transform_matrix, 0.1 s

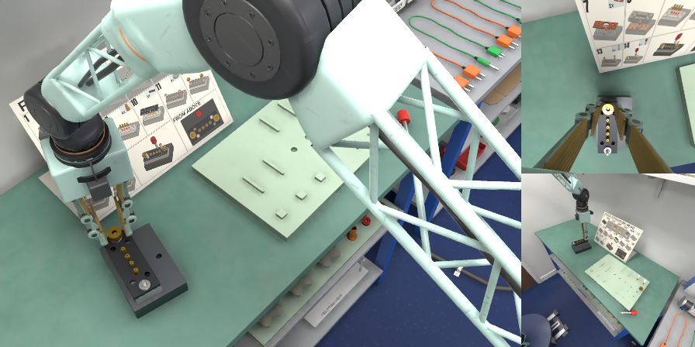R 901 138 108, 0 0 -100, -34 -94 0, 35. Camera 294 377 1041, 42 -44 -79, -72 -69 0
matrix: 0.939 -0.343 0.003 0.901 -0.343 -0.939 0.001 0.138 0.002 -0.002 -1.000 0.108; gripper: 0.035

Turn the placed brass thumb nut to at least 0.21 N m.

matrix: 0.936 -0.353 0.002 0.901 -0.353 -0.936 0.001 0.138 0.002 -0.002 -1.000 0.107; gripper: 0.000
